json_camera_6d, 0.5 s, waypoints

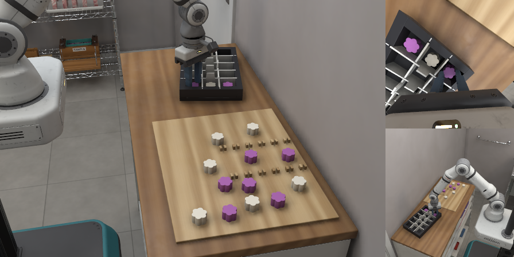R 2 -149 1383, 0 82 58, -71 41 -57, 28. Base. Camera 723, -1 -82 -57
{"arm": {"position": [0.002, -0.149, 1.383], "rotation": [0.704, 0.408, -0.581, -0.710, 0.407, -0.575], "gripper": 0.028}, "base": [0.000, 0.000, 0.000]}

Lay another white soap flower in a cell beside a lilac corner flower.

{"arm": {"position": [0.006, -0.165, 1.367], "rotation": [0.704, 0.408, -0.581, -0.710, 0.407, -0.575], "gripper": 0.028}, "base": [0.000, 0.000, 0.000]}
